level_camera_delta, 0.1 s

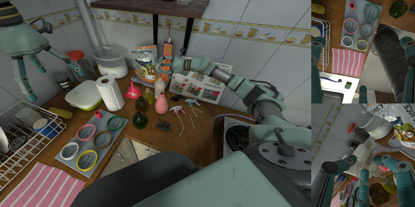R 30 378 633, -86 26 45, 29 96 1, 31, tips 0 -22 150, 23 18 147, -14 12 147. L -324 229 304, 0 100 0, 92 0 39, 142, tips 0 82 147, 71 -41 147, -71 -41 147. Base. Head -23 49. Camera 671, 0 75 66, 100 0 0

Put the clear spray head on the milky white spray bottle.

R498534507495501499485t500507497i499497499m504494498 L500500500 B500500500
